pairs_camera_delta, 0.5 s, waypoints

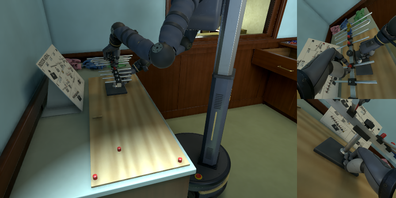R -174 -82 1256, -33 88 33, -90 -19 -39, 0, tips 34 67 99, 20 42 63, 5 40 64, -10 37 58, -22 37 54. L -185 -189 1084, 1 89 46, 59 37 -72, 0, tips 15 -36 124, 16 -57 126, 6 -43 74, -10 -40 66, -21 -39 60. Base. Camera 1298, -1 -89 -46

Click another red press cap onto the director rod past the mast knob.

R: position x=+3 y=+12 z=+10 rotation rx=+1.2 ry=+0.4 rz=-0.4 thumb thumb_x=-2 thumb_y=-11 thumb_z=+9 index index_x=+0 index_y=-1 index_z=+1 middle middle_x=+0 middle_y=+0 middle_z=+0 ring ring_x=+0 ring_y=+0 ring_z=+0 little little_x=+0 little_y=+0 little_z=+1 | L: position x=-2 y=+11 z=+6 rotation rx=+0.0 ry=+0.1 rz=-0.2 thumb thumb_x=+0 thumb_y=-3 thumb_z=-1 index index_x=+1 index_y=+7 index_z=-3 middle middle_x=+0 middle_y=+0 middle_z=-4 ring ring_x=+0 ring_y=+0 ring_z=-4 little little_x=+0 little_y=-1 little_z=-2 | base forward=+0 left=+0 turn_left=+0.0
